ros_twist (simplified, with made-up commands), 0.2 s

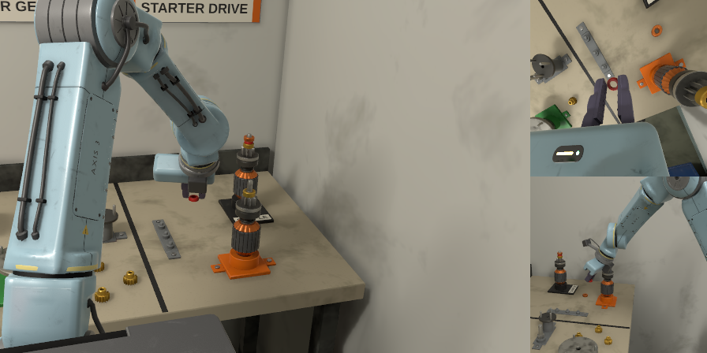R 525 -300 141, 48 -16 -86, -32 -95 0, 17. Camera -551 19 688, 84 -35 -41, -35 -93 8

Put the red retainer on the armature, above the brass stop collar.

twist: {linear: {x: -0.139, y: -0.092, z: 0.153}, angular: {x: -0.01, y: -0.02, z: -0.11}}
gripper: {position: 0.000}
